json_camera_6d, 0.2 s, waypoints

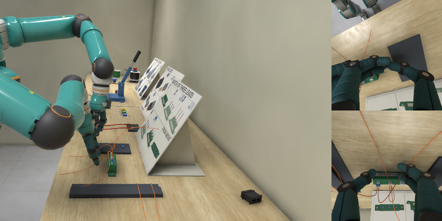R -225 146 1045, 22 93 31, -29 -24 93, 46, tips 0 -32 146, 12 31 147, -12 31 147. L -248 85 1158, -15 97 19, 25 -14 96, 1, tips 0 11 129, 12 -1 128, -12 -13 131. Base. Camera 435, 9 -97 -22
{"right": {"position": [-0.225, 0.146, 1.045], "rotation": [-0.934, 0.289, -0.211, -0.285, -0.244, 0.927], "gripper": 0.046, "thumb": [0.000, -0.032, 0.146], "index": [0.012, 0.031, 0.147], "middle": [-0.012, 0.031, 0.147]}, "left": {"position": [-0.248, 0.085, 1.158], "rotation": [-0.955, -0.192, 0.226, 0.255, -0.143, 0.956], "gripper": 0.001, "thumb": [0.000, 0.011, 0.129], "index": [0.012, -0.001, 0.128], "middle": [-0.012, -0.013, 0.131]}, "base": [0.000, 0.000, 0.000]}

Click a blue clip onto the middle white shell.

{"right": {"position": [-0.224, 0.162, 1.048], "rotation": [-0.921, 0.293, -0.258, -0.332, -0.241, 0.912], "gripper": 0.046, "thumb": [0.000, -0.032, 0.146], "index": [0.012, 0.031, 0.147], "middle": [-0.012, 0.031, 0.147]}, "left": {"position": [-0.248, 0.085, 1.158], "rotation": [-0.955, -0.192, 0.226, 0.255, -0.143, 0.956], "gripper": 0.000, "thumb": [0.000, 0.005, 0.125], "index": [0.012, -0.001, 0.128], "middle": [-0.012, -0.004, 0.127]}, "base": [0.000, 0.000, 0.000]}
